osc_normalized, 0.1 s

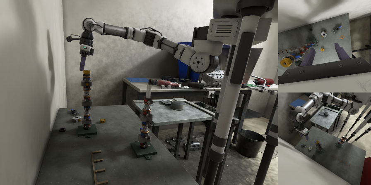R 835 197 1067, 11 13 -99, 73 -69 -1, 65. Base. Camera 194 814 1167, 41 -88 -25, -90 -44 8

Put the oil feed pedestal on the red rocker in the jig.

[0.020, 0.008, -0.091, -0.028, 0.018, -0.110, -0.19, 0.000, 0.000, 0.000]
